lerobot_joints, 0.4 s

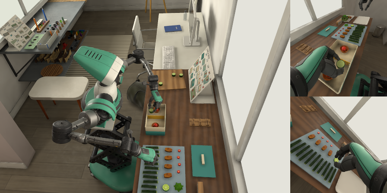R joints 52 131 -47 122 126 -43 -16, 364 -453 1057, 0 0 -100, 98 18 0, 11, tips 15 33 125, 24 60 125, 6 60 125, -10 40 66, -21 39 60. L joints 80 63 -78 133 91 -47 34, 339 16 973, -37 -38 -85, -73 69 1, 16, tips 14 -24 124, 15 -68 125, 7 -43 68, -10 -41 61, -21 -40 55. Torso joints 243. Base. Camera 486 -1142 2214, -12 72 -69, 99 9 -7
{"right_j1.pos": 51.5, "right_j2.pos": 130.8, "right_j3.pos": -47.5, "right_j4.pos": 121.9, "right_j5.pos": 125.9, "right_j6.pos": -43.1, "right_j7.pos": -15.8, "right_grip.pos": 12, "right_thumb_x.pos": 14.9, "right_thumb_y.pos": 33.4, "right_thumb_z.pos": 124.7, "right_index_x.pos": 23.8, "right_index_y.pos": 59.8, "right_index_z.pos": 125.2, "right_middle_x.pos": 6.5, "right_middle_y.pos": 59.9, "right_middle_z.pos": 125.2, "right_ring_x.pos": -9.8, "right_ring_y.pos": 39.9, "right_ring_z.pos": 66.1, "right_little_x.pos": -21.4, "right_little_y.pos": 39.0, "right_little_z.pos": 59.6, "left_j1.pos": 80.1, "left_j2.pos": 62.8, "left_j3.pos": -78.1, "left_j4.pos": 133.2, "left_j5.pos": 91.2, "left_j6.pos": -46.6, "left_j7.pos": 33.6, "left_grip.pos": 17, "left_thumb_x.pos": 14.4, "left_thumb_y.pos": -24.5, "left_thumb_z.pos": 124.1, "left_index_x.pos": 15.2, "left_index_y.pos": -68.0, "left_index_z.pos": 125.1, "left_middle_x.pos": 6.8, "left_middle_y.pos": -43.3, "left_middle_z.pos": 68.4, "left_ring_x.pos": -10.3, "left_ring_y.pos": -41.1, "left_ring_z.pos": 60.7, "left_little_x.pos": -21.3, "left_little_y.pos": -40.1, "left_little_z.pos": 55.3, "t1.pos": 242.9, "forward.pos": 0.0, "left.pos": 0.0, "turn_left.pos": 0.0}

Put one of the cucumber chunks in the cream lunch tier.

{"right_j1.pos": 51.6, "right_j2.pos": 130.8, "right_j3.pos": -47.5, "right_j4.pos": 121.9, "right_j5.pos": 125.9, "right_j6.pos": -43.1, "right_j7.pos": -15.8, "right_grip.pos": 12, "right_thumb_x.pos": 14.9, "right_thumb_y.pos": 33.2, "right_thumb_z.pos": 124.7, "right_index_x.pos": 23.7, "right_index_y.pos": 59.8, "right_index_z.pos": 125.2, "right_middle_x.pos": 6.5, "right_middle_y.pos": 59.9, "right_middle_z.pos": 125.2, "right_ring_x.pos": -9.8, "right_ring_y.pos": 40.0, "right_ring_z.pos": 66.2, "right_little_x.pos": -21.1, "right_little_y.pos": 39.2, "right_little_z.pos": 59.1, "left_j1.pos": 76.3, "left_j2.pos": 63.0, "left_j3.pos": -80.7, "left_j4.pos": 133.0, "left_j5.pos": 85.0, "left_j6.pos": -43.1, "left_j7.pos": 34.6, "left_grip.pos": 2, "left_thumb_x.pos": 14.9, "left_thumb_y.pos": -29.1, "left_thumb_z.pos": 123.1, "left_index_x.pos": 15.5, "left_index_y.pos": -64.2, "left_index_z.pos": 124.3, "left_middle_x.pos": 6.8, "left_middle_y.pos": -43.3, "left_middle_z.pos": 69.0, "left_ring_x.pos": -10.5, "left_ring_y.pos": -41.4, "left_ring_z.pos": 60.4, "left_little_x.pos": -20.7, "left_little_y.pos": -40.1, "left_little_z.pos": 55.4, "t1.pos": 242.9, "forward.pos": 0.0, "left.pos": -0.1, "turn_left.pos": 0.0}
